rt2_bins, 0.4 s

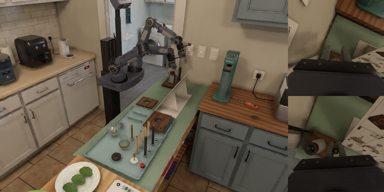R 520 152 1035, 32 18 -93, 50 -87 0, 15. L 564 289 1116, 42 14 -89, 32 -95 0, 36. Base. Camera 1090 -1530 1817, -41 75 -51, 87 49 2

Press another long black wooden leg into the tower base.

0 126 137 124 128 128 128 254 143 116 136 126 136 72 172 128 128 128
